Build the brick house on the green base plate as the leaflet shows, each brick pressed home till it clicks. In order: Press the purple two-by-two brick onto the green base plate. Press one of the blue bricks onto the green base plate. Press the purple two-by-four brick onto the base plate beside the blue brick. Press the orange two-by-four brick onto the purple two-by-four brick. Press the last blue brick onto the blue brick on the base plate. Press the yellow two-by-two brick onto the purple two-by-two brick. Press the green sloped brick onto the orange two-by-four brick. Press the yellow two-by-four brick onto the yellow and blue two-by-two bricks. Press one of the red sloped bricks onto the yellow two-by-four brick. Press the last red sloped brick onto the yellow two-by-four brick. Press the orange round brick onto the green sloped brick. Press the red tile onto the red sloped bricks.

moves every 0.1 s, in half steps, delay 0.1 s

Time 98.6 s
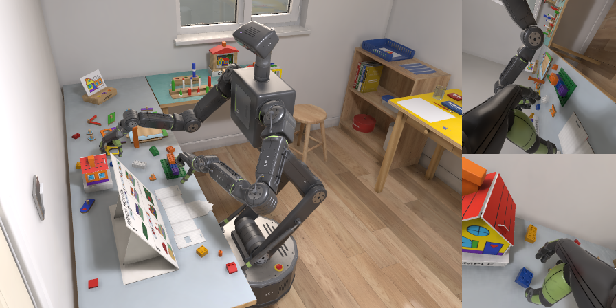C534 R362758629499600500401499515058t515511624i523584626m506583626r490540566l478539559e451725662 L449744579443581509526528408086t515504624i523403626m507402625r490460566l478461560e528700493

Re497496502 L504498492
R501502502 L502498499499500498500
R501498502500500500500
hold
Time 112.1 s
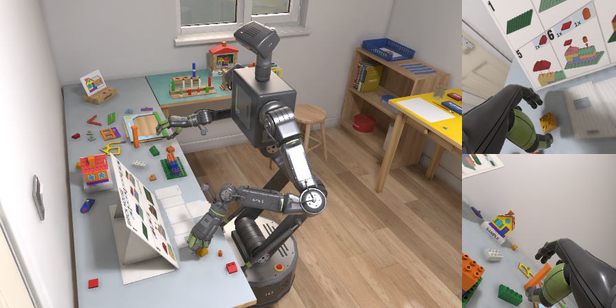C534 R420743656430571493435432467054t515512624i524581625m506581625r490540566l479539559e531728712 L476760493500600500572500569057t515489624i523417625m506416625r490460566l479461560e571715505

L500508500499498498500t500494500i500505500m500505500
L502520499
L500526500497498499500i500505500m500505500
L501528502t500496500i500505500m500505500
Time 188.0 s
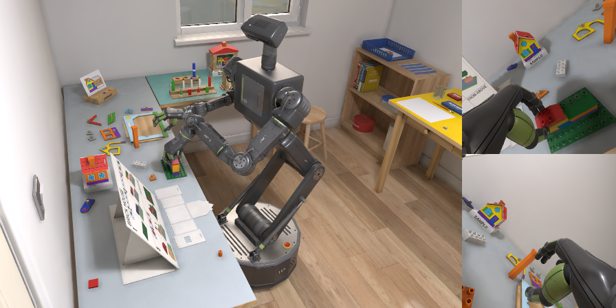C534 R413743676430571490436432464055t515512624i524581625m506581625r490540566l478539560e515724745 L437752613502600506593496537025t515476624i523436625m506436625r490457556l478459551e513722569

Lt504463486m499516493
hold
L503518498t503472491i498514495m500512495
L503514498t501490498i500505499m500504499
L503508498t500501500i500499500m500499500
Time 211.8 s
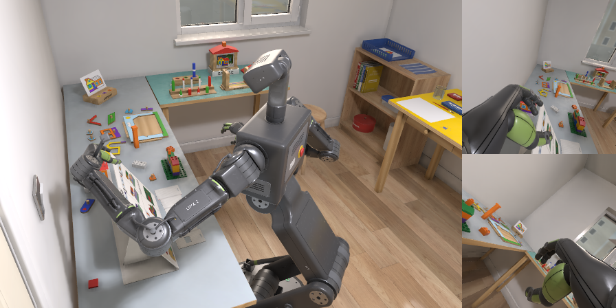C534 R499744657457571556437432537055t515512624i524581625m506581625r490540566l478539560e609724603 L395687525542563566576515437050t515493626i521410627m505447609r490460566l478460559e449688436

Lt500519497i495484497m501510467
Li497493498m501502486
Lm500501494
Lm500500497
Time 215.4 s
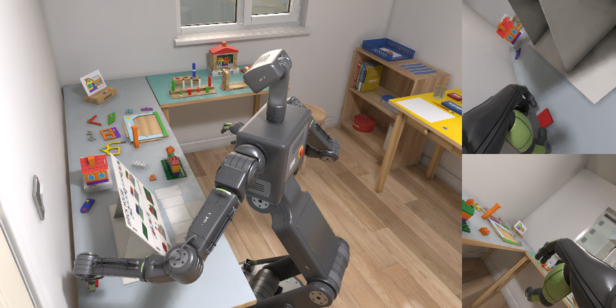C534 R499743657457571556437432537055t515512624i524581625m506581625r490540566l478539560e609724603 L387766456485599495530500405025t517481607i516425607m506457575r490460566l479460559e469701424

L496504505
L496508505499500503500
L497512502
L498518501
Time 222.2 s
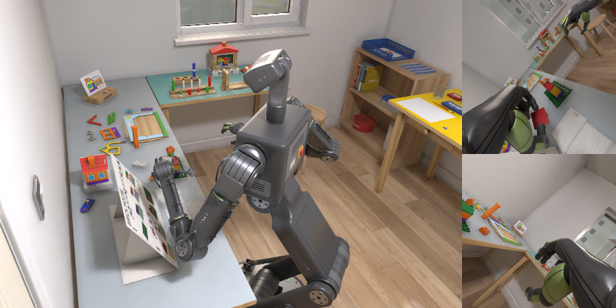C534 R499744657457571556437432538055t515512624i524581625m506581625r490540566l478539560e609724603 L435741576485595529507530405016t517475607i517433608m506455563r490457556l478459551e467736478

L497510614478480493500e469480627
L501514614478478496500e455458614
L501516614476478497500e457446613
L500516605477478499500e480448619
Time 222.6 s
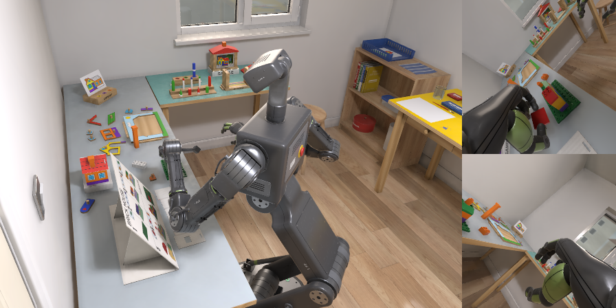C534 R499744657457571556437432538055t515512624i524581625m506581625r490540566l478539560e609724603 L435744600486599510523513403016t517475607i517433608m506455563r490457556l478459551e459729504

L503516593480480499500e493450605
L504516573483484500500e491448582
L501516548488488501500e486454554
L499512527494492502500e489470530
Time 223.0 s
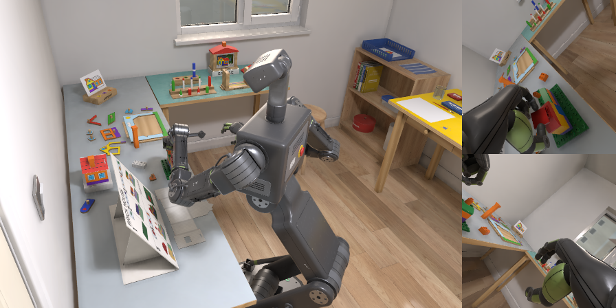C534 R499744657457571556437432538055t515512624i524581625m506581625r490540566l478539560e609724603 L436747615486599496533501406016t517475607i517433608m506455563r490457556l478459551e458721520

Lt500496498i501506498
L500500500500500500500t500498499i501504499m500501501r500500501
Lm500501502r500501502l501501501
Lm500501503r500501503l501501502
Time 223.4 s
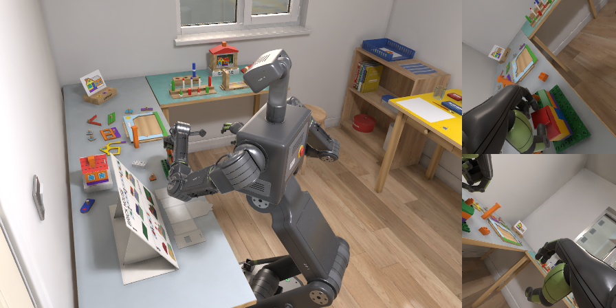C534 R499744657457571556437432538055t515512624i524581625m506581625r490540566l478539560e609724603 L436749617486599494535499406015t517475607i517433608m506455564r490457557l478459552e457717523

Lt499498499l501501502
hold
hold
Lt500498499m500500501r500501501l500500501
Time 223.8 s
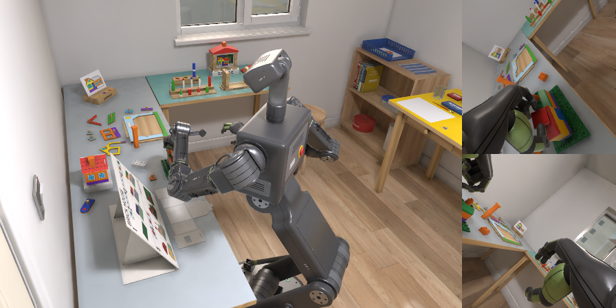C534 R499744657457571556437432538055t515512624i524581625m506581625r490540566l478539560e609724603 L436749617486599494535500406015t516475607i518433608m506456566r490458559l479460554e457717523

L499498496
L498498494
hold
hold
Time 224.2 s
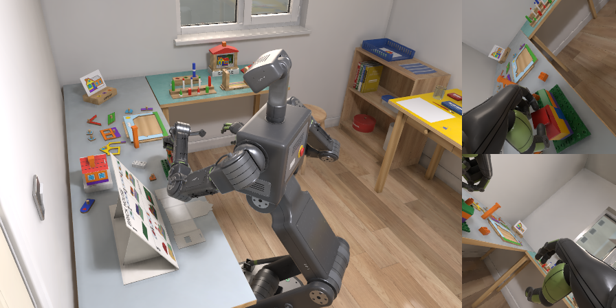C534 R499744657457571556437432538055t515512624i524581625m506581625r490540566l478539560e609724603 L436749617486599494535500406015t516475607i518433608m506456567r490459560l478460555e457717523

hold
L499498498
L496500498503500501500e489492495
L494500499504502499500e484488491
L494500499e487490492
L496500501503500501500e489492495
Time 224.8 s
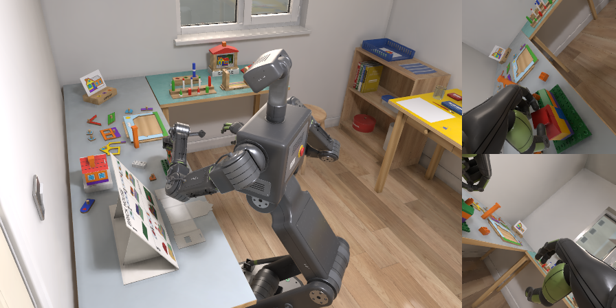C534 R499744657457571556437432538055t515512624i524581625m506581625r490540566l478539560e609724603 L435749617486599496535501406015t516475607i518433608m506456567r490459560l478460555e454715522

L496500498503500501500e489492495
Le489492495
L499500498
L502504499
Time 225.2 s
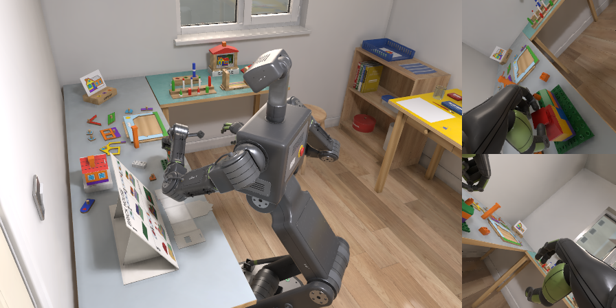C534 R499744657457571556437432538055t515512624i524581625m506581625r490540566l478539560e609724603 L434749617486599497535502406015t516475607i518433608m506456567r490459560l478460555e452714521

L502504499e497496499
L502504499
L499502498
L501502497
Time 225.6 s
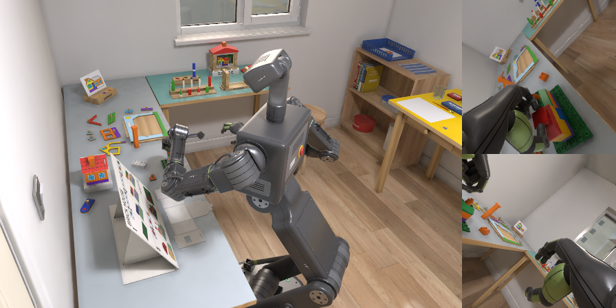C534 R499744657457571556437432538055t515512624i524581625m506581625r490540566l478539560e609724603 L434750617486599497535502406015t516475607i518433608m506456567r490459560l478460555e452713521

hold
hold
hold
L501498497
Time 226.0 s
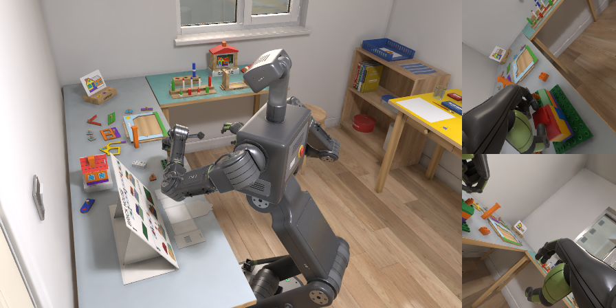C534 R499744657457571556437432538055t515512624i524581625m506581625r490540566l478539560e609724603 L434751617486599497535502406015t516475607i518433608m506456567r490459560l478460555e452714520

L501496494500498500500
L501496494498498501500
L502498496498498501500
L503498498497498499500
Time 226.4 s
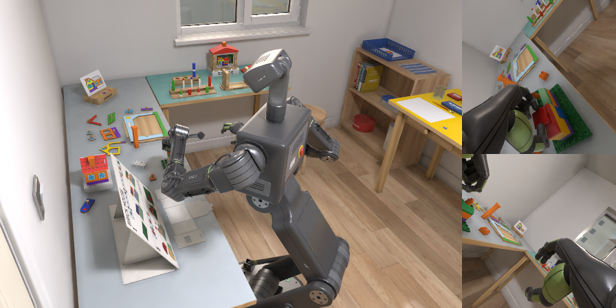C534 R499744657457571556437432538055t515512624i524581625m506581625r490540566l478539560e609724603 L434750617486599496536502407015t516475607i518433608m506456567r490459560l478460555e452714520

L503498498497498499500e494490502
L502498496e488486501
L499498496500498500500e490488500
L501500497500498500500e496494501
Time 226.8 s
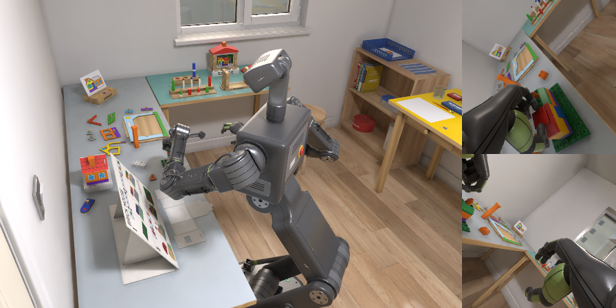C534 R499744657457571556437432538055t515512624i524581625m506581625r490540566l478539560e609724603 L435750616486599495537500407015t516475607i518433608m506456567r490459560l478460555e451712521

L501502497
L501504497
hold
L501502497
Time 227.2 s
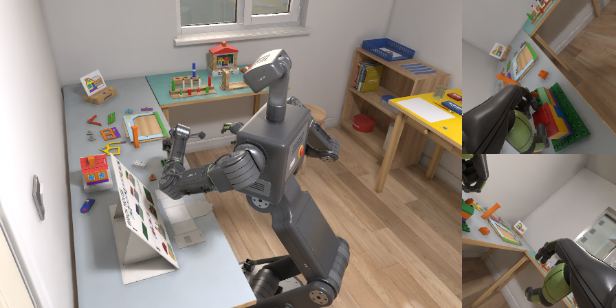C534 R499744657457571556437432538055t515512624i524581625m506581625r490540566l478539560e609724603 L435751616486599495538500407015t516475607i518433608m506456567r490459560l478460555e450711521

hold
Lt501497499i500505498r500499499
Li501506497m500500499l500499499
Lt501496499m500500498r500499498l500499498
L501500497m500500497r500499497
L501496497l500499498
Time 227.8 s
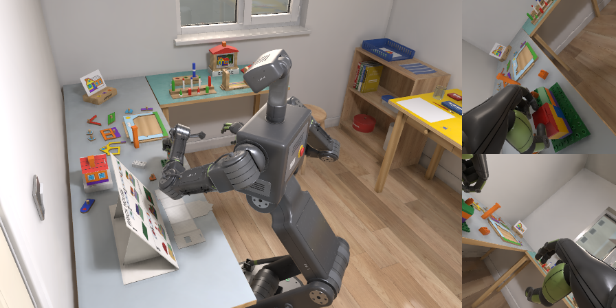C534 R499744657457571556437432538055t515512624i524581625m506581625r490540566l478539560e609724603 L435751616486599495537500407015t516475607i518433608m506456566r490458559l478459554e450711521

L501496497497498499500m500499498
hold
L500498500496498501500t500498499i500504499m501500500
L500498500496498501500m500501502r500501502l501501502e494484509
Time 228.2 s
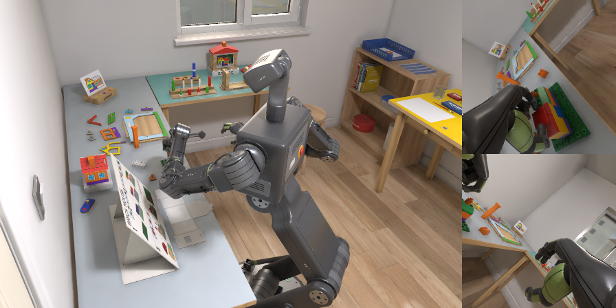C534 R499744657457571556437432538055t515512624i524581625m506581625r490540566l478539560e609724603 L435751616486599493538499408016t517475607i518433607m506455563r490457557l478458552e450711522

L500498500496498501500m500501503e491480508
L499498498497498502500m500500503r500501502l501501502e492482506
L499498498498498501500e493484507
L499500498497498499500e495484506
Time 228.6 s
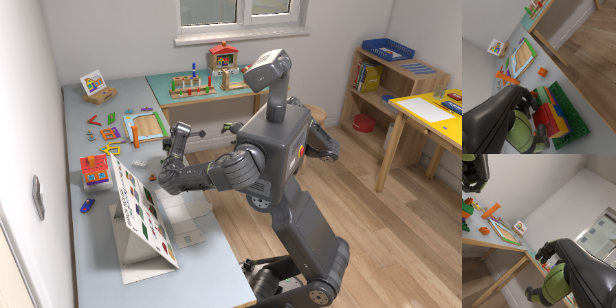C534 R499744657457571556437432538055t515512624i524581625m506581625r490540566l478539560e609724603 L435751616485598490540496408015t516475608i517433608m506456566r490458559l479459554e449708523

Le493486505
L501502497
L501504497
L501506497
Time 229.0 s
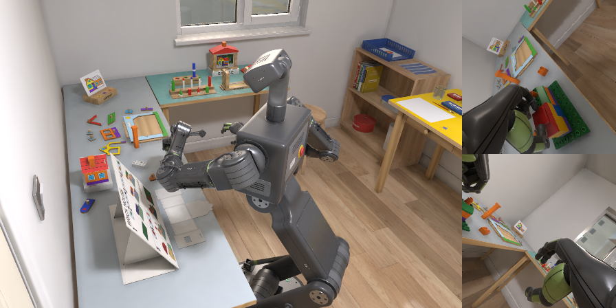C534 R499744657457571556437432538055t515512624i524581625m506581625r490540566l478539560e609724603 L434751616485598488540495409015t516475607i517433608m507456567r490459559l479460554e448705523

Lt501497498
Lt501496498i501505498
Lm500500499r499499499l500500499
Lt501495498m500500498r499499498
Li501506498m500500497l500499498
L501500497r500499498
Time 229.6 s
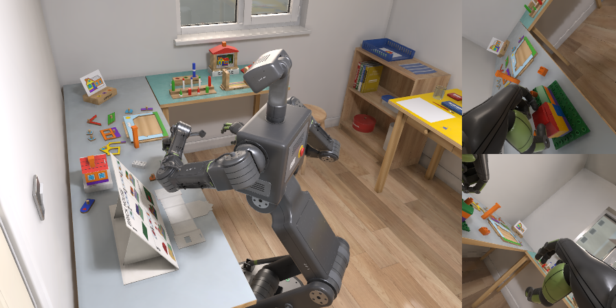C534 R499744657457571556437432538055t515512624i524581625m506581625r490540566l478539560e609724603 L434751616485598489540495409016t516475607i518433607m507456566r490458558l478460553e448705523

L501498497m500499498
L500498500498500501500e496488505
L500498500497498502500e494480509
L499498498497498502500t500497499i500504499m500501501e495482511
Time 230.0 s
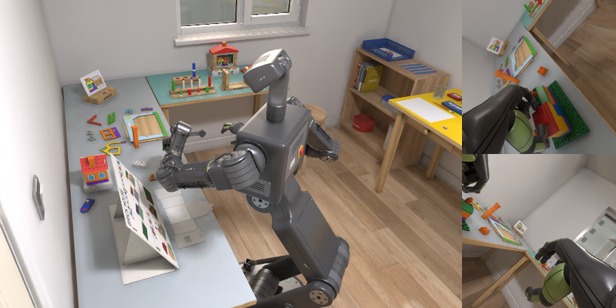C534 R499744657457571556437432538055t515512624i524581625m506581625r490540566l478539560e609724603 L434751616485598487541495409016t517475607i518433607m507455563r490457557l478459552e447703524

L501498497497498502500i500503499m500501502r500501502l501501501e497484509
L499498498497498502500m500501503l501501502e497484509
L499498498497498502500m500500503r500501502e497484509
L499500498m500500502r500501502l500500502e497488507
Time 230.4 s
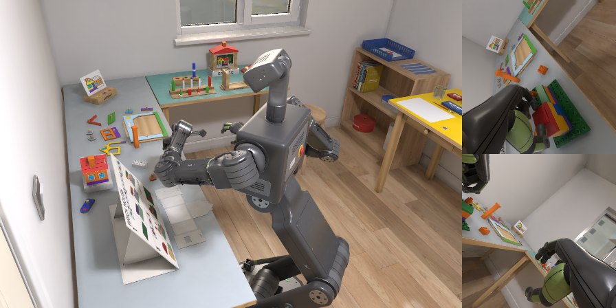C534 R499744657457571556437432538055t515512624i524581625m506581625r490540566l478539560e609724603 L434751616484597485542493410015t517475607i517433607m507456566r490458559l479460553e446700526

L501502497e497490502
L501504497e495488503
L501506497i501504499e497490502
Lr500499499l501500499e498496501
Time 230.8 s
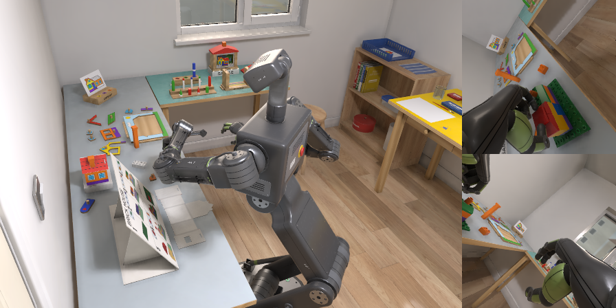C534 R499744657457571556437432538055t515512624i524581625m506581625r490540566l478539560e609724603 L434751616483597484542493410015t516475607i517433607m507456567r490459560l478459555e445697526

Lt501496498i501505499m500500499
Lm500500498r500499498l500500498
Lt501495498i501506498m500500497r500499498l500499498
Lr500499498
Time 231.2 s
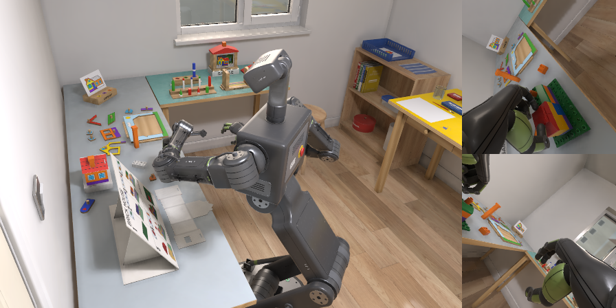C534 R499744657457571556437432538055t515512624i524581625m506581625r490540566l478539560e609724603 L434751616483597484542493410015t516475607i518433607m507456566r490458559l479459553e445697526

L501500497m500499498r500499498l500499499
L501498497e497488502
L501498497497498499500e496480508
L499498498497498502500e498482508
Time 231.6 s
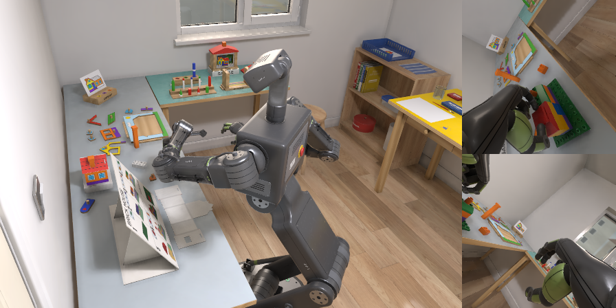C534 R499744657457571556437432538055t515512624i524581625m506581625r490540566l478539560e609724603 L434751616483597484542493410016t517475607i518433607m507455563r490457557l478458552e444696526

L499498498497498502500i500505499
L499498498497498502500t500496498
L499498498496498501500t500497498i500504499m500501501r500501501l501501501
L499498498496498501500m500501502
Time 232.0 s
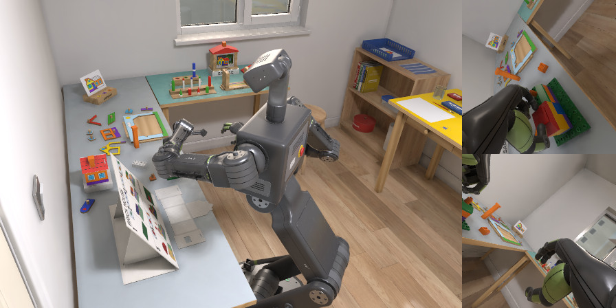C534 R499744657457571556437432538055t515512624i524581625m506581625r490540566l478539560e609724603 L434751616482597481544491411016t517475607i517433607m507455563r490457557l478458552e445693528

L499500498498498501500t500498499m500501503r500501502l501501502
L501502497m500500503r500501502
L501504497m500500502
Ll500500501
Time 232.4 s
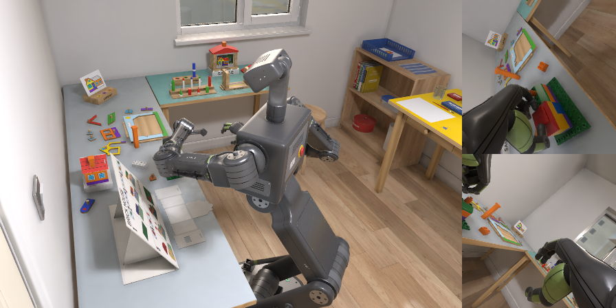C534 R499744657457571556437432538055t515512624i524581625m506581625r490540566l478539560e609724603 L434751616482596480545490411015t517475607i517433607m507456567r490459559l479460554e445693529

L501506497t501497499
Li501505499m500500499
Lt501496498r499499499l500500499
Lt501495498m500500498r499499498l500499498
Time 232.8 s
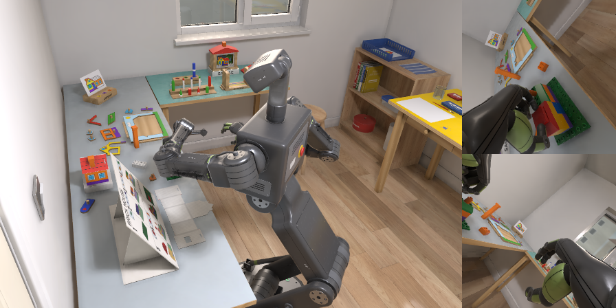C534 R499744657457571556437432538055t515512624i524581625m506581625r490540566l478539560e609724603 L434751616482596480545490411015t517475607i517433608m507456566r490458559l478459554e445693529

L501504497i501506498m500499497r500499498
L501500497r500499498l500499498
L501496497
L499496498498500501500
L499496498497498502500
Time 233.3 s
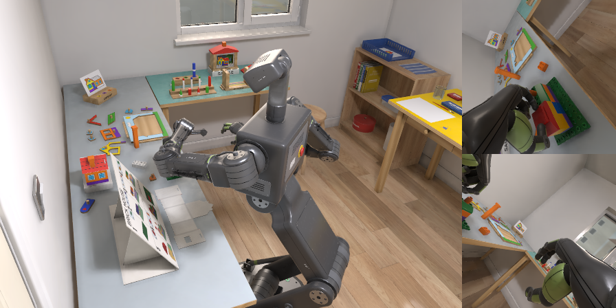C534 R499744657457571555437432538055t515512624i524581625m506581625r490540566l478539560e609724603 L434751616482596480545490411016t517475607i518433608m507455564r490457557l478458552e445693529

L499496498t500496499i501504499
L499498498499498503500t499497498i500503499m500501501r500501501l501501501
L499500498499498503500m500501503r500501502l501501502
Lr500501503l501501502
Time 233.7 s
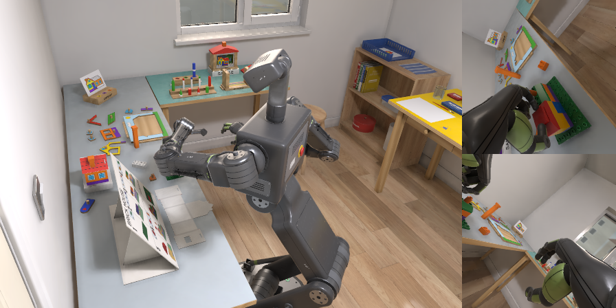C534 R499744657457571556437432538055t515512624i524581625m506581625r490540566l478539560e609724603 L433751616481596478546489412015t517475607i518433608m507456564r490458557l478459552e446693530

L501502497m500500503l500501502
L501504497
hold
hold
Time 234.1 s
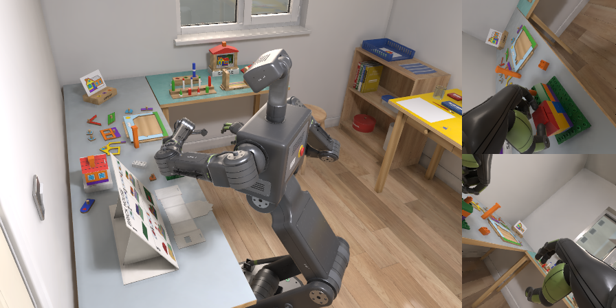C534 R499744657457571556437432538055t515512624i524581625m506581625r490540566l478539560e609724603 L433751616480595478547489412015t516475607i517432607m507456568r490459560l478460554e446693530

Lt501497499i501505499m500500499
L499502498t501496499i501506499m500500498r500500499l501499499
Li501506498m500500497r500499498l501499498
Lt500495498
Lm500499498r500499498l500499498
Lm500499498r500499498
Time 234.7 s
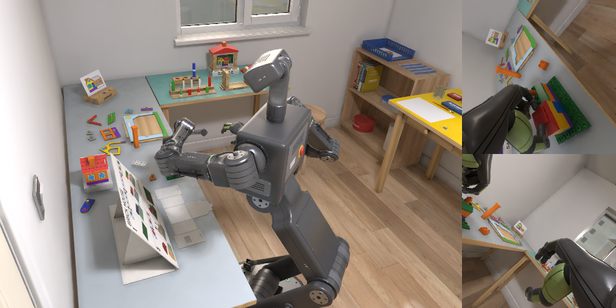C534 R499744657457571556437432538055t515512624i524581625m506581625r490540566l478539560e609724603 L433751616480595477547489412016t517475607i517433608m507455563r490457557l478458551e446693530

Lt500496499i500504499m500500499
L499502498t500499500i500502500m500501501r500500501l500500501
L499500498t500501500i500499500
Lt500504500i500497500
L499498498t500506500i500494500l501501500
L501494497t499507500i499493500m500500504r500500502l500500502
L501490497t500503500m500500506r500503504l501502503
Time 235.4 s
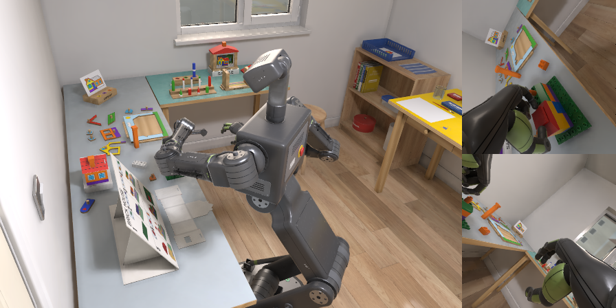C534 R499744657457571555437432538055t515512624i524581625m506581625r490540566l478539560e609724603 L433751616481595477547489412024t516481607i517427608m507456566r490457558l478459553e446693530

L499490498503500498500m500500506r500503504l501502503
L498490501508500497500m500500505r500500502l500501502
L496492505514500495500r500500502l500500502
L496492508519502492500m500500502r500500502l500500502
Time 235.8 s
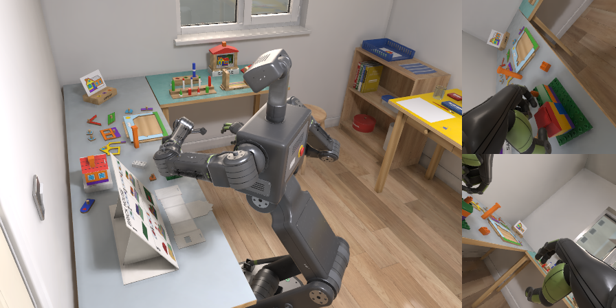C534 R499744657457571556437432538055t515512624i524581625m506581625r490540566l478539560e609724603 L432749617482597482547492412026t516482607i516425608m507456573r490459562l478460556e445693528

L494494509520502491500
L495494511520502491500r500500502l500500502
L494494509520500491500r500500502
L496494508520500491500
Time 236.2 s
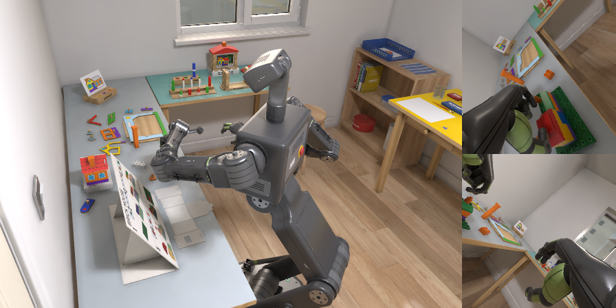C534 R499744657457571556437432538055t515512624i524581625m506581625r490540566l478539560e609724603 L431748620488599495545501411026t516482607i516425608m507456574r490460565l478461559e443695525

L496494508519500492500
L496494508518502495500e494506485
L496498505514502495500
L498502501508500497500
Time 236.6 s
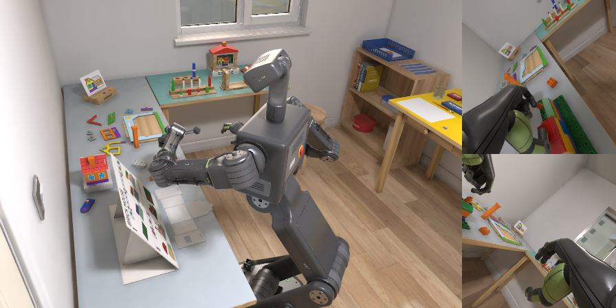C534 R499744657457571556437432538055t515512624i524581625m506581625r490540566l478539560e609724603 L430748623494599510545511411026t516482607i516425608m507456574r490460566l478461559e442698520

L499506498
L499508498
L501508497
L501510497
